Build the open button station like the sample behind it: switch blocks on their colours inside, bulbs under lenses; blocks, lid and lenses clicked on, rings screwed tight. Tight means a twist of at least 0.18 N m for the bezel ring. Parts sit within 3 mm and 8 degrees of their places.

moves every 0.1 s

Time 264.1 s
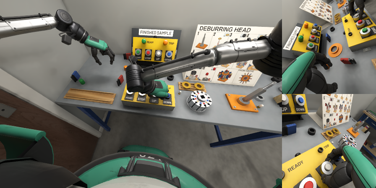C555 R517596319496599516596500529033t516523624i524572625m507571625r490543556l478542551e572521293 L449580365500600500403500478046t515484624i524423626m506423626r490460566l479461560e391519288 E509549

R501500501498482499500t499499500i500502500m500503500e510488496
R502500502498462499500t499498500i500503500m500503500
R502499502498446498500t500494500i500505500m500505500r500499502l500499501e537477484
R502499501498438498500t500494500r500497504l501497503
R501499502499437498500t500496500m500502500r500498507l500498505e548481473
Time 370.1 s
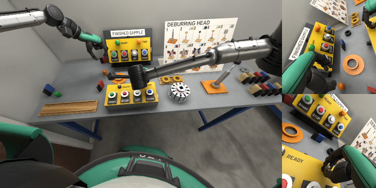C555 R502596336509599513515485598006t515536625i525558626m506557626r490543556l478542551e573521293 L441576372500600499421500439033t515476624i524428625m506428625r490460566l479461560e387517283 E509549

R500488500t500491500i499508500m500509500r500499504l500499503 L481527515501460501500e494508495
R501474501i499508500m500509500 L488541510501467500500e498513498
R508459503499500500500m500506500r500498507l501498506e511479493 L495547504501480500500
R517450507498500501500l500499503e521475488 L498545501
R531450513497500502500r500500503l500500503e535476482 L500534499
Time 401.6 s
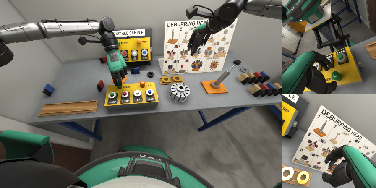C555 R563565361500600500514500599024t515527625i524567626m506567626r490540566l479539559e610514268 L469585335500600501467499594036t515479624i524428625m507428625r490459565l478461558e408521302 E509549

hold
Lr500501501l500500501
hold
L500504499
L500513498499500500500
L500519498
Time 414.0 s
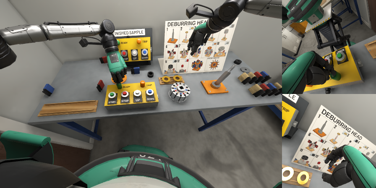C555 R563565361500600500514500599024t515527625i524567626m506567626r490540566l479539559e610514268 L469587335501600498467502594000t515441617i526453625m504456619r490456553l477457548e408522302 E509549

Lt500515506i500495502m500491505r500500501l501500501
Lt499514506r500501503l501502503
Lt498513506r500502505l501502505
Li501498500r500502505l501502504
Lt498515506i501496500m499490505l501501503
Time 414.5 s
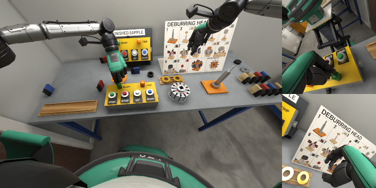C555 R563565361500600500514500599024t515527625i524567626m506567626r490540566l479539559e610514268 L469586335501600499467502594000t516444619i526448626m505455620r490458558l478459552e408522302 E509549

Lt497524507i502489500m499483505r500501504l501501504
Lt497535507i503479501m499474505r500501505
Lt496537506i503481500m499475504r500501503
Lt499521501i501485499m501484501r500500502l500500502
Li499494499r500500502
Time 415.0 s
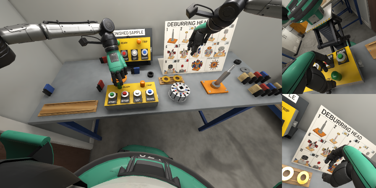C555 R563565361500600500514500599024t515527625i524567626m506567626r490540566l479539559e610514268 L469586335501600499467502594036t513480626i529429627m504429624r490459563l479460557e408522302 E509549

Lt501501499i498498499l500500502
Li497500499m501500500r500500502
Lt501499500i497501500r500500502
Lt501499500l500501501
L500504499i498500500
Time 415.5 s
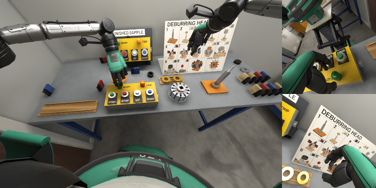C555 R563565361500600500514500599024t515527625i524567626m506567626r490540566l479539559e610514268 L469586335501600499467502594039t514480625i526427626m505427625r490460566l478460559e408522302 E509549

L499512499501500501500m501501501
L499517498i499500500
L499517499501500501500t501499499i499501500l501500500
L500511499
L500505500
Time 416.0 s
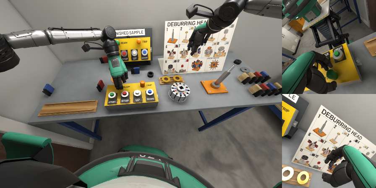C555 R563565361500600500514500599024t515527625i524567626m506567626r490540566l479539559e610514268 L469593335500600500467500594036t515479624i524427626m506427626r490460566l479461559e409525303 E509549

hold
L500500500
hold
Lt500498500i500503500m500503500
Lt500492500i500505500m500506500
Lt500490500i500505500
Lt500496500i500505500m500506500
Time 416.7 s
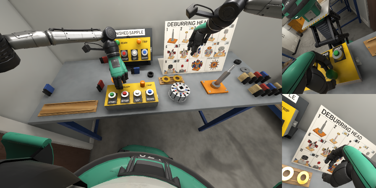C555 R563565361500600500514500599024t515527625i524567626m506567626r490540566l479539559e610514268 L469593335500600500467500594026t515473624i524432626m506432626r490460566l479461559e409525303 E509549

Lt500497500i500505500m500505500
Li500502499m500502499
Lt501491498i499504499m500504498r500500497l500500498
Lt502485496i499506498m500506497
Lt502484495i499507498m500507497r500500497l501500497
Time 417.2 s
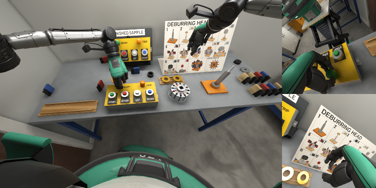C555 R563565361500600500514500599024t515527625i524567626m506567626r490540566l479539559e610514268 L469593335500600500467500594020t515470624i524435625m506435625r490460564l479461557e409525303 E509549

L500498500t501484495i499509498m500509497r500500497
L500497499r500500497l501499498
Lr500500497l500500498
L500497500r500500497l500500498
Ll500500498
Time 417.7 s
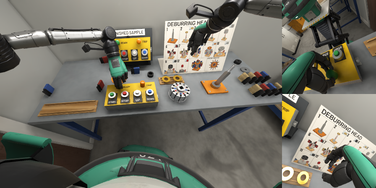C555 R563565361500600500514500599024t515527625i524567626m506567626r490540566l479539559e610514268 L469593335500600500467500594019t515470624i524435626m507435625r490460560l479461554e409525303 E509549

Lt502485495r500499497l500499498
hold
L500498500t501492498i499504499m500504498r500500499
L500499499t499500500i500501500m500501500r500501501l500501501
L500494499t500501500i500499500m500499500
L500483500t500502500i500498500m500498500r500500501
L500469500500493500500t500501500i500497500m500498500e494485495
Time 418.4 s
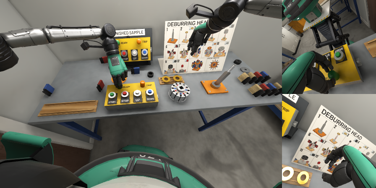C555 R563565361500600500514500599024t515527625i524567626m506567626r490540566l479539559e610514268 L469589335500600500466500594023t515472624i524434626m507433626r490460559l478461554e408524302 E509549

L499460501500481500500t500503500i500497500m500497500r500500501
L498457502500469500500t500508500i500492500m500492500r500500502l500500503
L496460503500462500500t500514500i500488499m500488499
L495465506500462500500t500513500i500488499m500488499r500500502l501501503e473489477
L493471509500466500500r500500502l501501502
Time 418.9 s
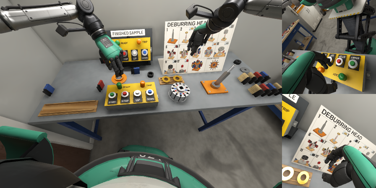C555 R563565361500600500514500599024t515527625i524567626m506567626r490540566l479539559e610514268 L468570337500600500422500563050t515485624i524420625m507420625r491460562l479461557e398517294 E509549

L492479512500473500500i500497500l500500502
L491488512500481500500r500500502l500500502
L492495510500489500500r500500502
L495498506l500500501
Lr500500502
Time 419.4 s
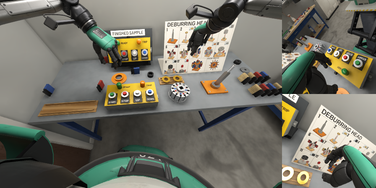C555 R563565361500600500514500599024t515527625i524567626m506567626r490540566l479539559e610514268 L464565341500600500409500542054t515487624i524419625m507418625r491460564l478462559e393516289 E509549

hold
hold
hold
hold
hold
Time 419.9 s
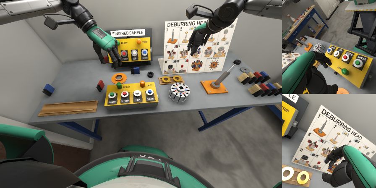C555 R563565361500600500514500599024t515527625i524567626m506567626r490540566l479539559e610514268 L464565341500600500409500542054t515487624i524419625m507418625r491460566l478461559e393516289 E509549

hold
hold
hold
hold
hold
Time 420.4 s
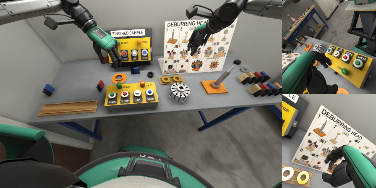C555 R563565361500600500514500599024t515527625i524567626m506567626r490540566l479539559e610514268 L464565341500600500409500542054t515487624i524419625m507418625r491460566l478461559e393516289 E509549

done
